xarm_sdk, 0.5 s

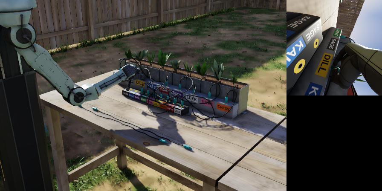R 60 771 86, 11 89 -44, -98 16 7, 2, tips 17 40 128, 24 69 132, 8 54 75, -14 51 67. Base. Camera 1410 -623 760, -64 66 -38, 73 69 -3
arm.set_servo_cartesian([59.7, 770.8, 85.7, 171.2, 63.8, -107.2])
arm.set_gripper_position(14)
arm.move_thumb(16.6, 40.5, 128.3)
arm.move_index(24.4, 68.6, 132.4)
arm.move_middle(8.4, 54.4, 75.1)
arm.move_ring(-13.8, 51.5, 67.1)
base.move(0.0, 0.0, 0.0)

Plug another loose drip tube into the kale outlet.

arm.set_servo_cartesian([58.2, 724.1, 112.9, 169.8, 62.9, -109.4])
arm.set_gripper_position(163)
arm.move_thumb(21.2, 25.3, 130.0)
arm.move_index(22.6, 84.7, 130.6)
arm.move_middle(8.3, 51.9, 86.1)
arm.move_ring(-13.7, 47.7, 77.1)
base.move(-0.2, 0.0, 0.0)
